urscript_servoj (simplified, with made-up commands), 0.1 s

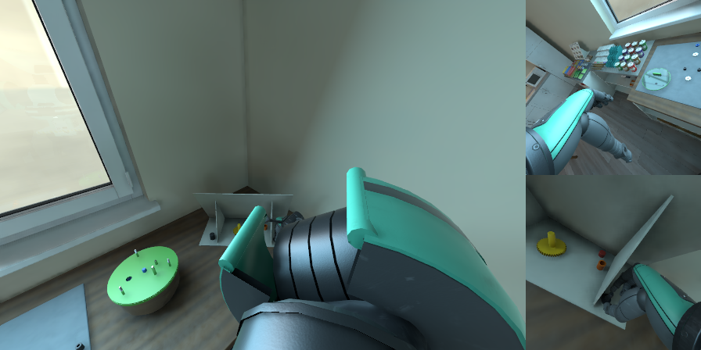R joints 144 139 -147 72 35 -30 48, 205 -716 37, 18 4 -98, 35 -93 2, 12, tips 15 27 125, 15 66 126, 6 43 74, -10 40 66, -22 39 59. L joints 10 56 23 126 44 -109 39, 389 428 432, 0 0 -100, -86 -51 0, 96, tips 15 12 123, 21 -106 124, 4 -106 125, -13 -107 122, -28 -104 102. Torso joints 405. Base. Head -69 28. Camera 37 -85 712, 31 -82 -48, -93 -36 1
right: servoj([2.5106, 2.4266, -2.5717, 1.2651, 0.6140, -0.5259, 0.8357])
right: rq_move(223)
right: set_thumb([0.015, 0.027, 0.125])
right: set_index([0.015, 0.066, 0.126])
right: set_middle([0.006, 0.043, 0.074])
right: set_ring([-0.010, 0.040, 0.066])
right: set_little([-0.022, 0.039, 0.059])
left: servoj([0.1677, 0.9789, 0.3973, 2.2054, 0.7738, -1.8993, 0.6878])
left: rq_move(0)
left: set_thumb([0.015, 0.012, 0.123])
left: set_index([0.021, -0.106, 0.124])
left: set_middle([0.004, -0.106, 0.125])
left: set_ring([-0.013, -0.107, 0.122])
left: set_little([-0.028, -0.104, 0.102])
set_torso([0.405])
set_base([0.000, 0.000, 0.0000])
set_head([-1.2035, 0.4925])

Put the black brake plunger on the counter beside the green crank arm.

right: servoj([2.5229, 2.4400, -2.5639, 1.2660, 0.6063, -0.5325, 0.8210])
right: rq_move(222)
right: set_little([-0.021, 0.039, 0.059])
set_base([0.000, 0.000, 0.0001])
set_head([-1.2017, 0.4923])
